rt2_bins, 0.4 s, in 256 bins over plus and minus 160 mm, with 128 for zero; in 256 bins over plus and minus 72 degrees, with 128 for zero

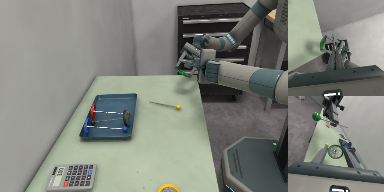R 546 117 120, 31 92 -24, 85 -16 50, 67. L 488 175 193, 24 -94 -26, -6 -28 96, 4. Camera 508 1147 609, 20 -83 -52, -98 -19 -7

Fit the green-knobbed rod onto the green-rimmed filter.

0 128 128 128 128 128 128 142 119 98 147 88 187 114 255
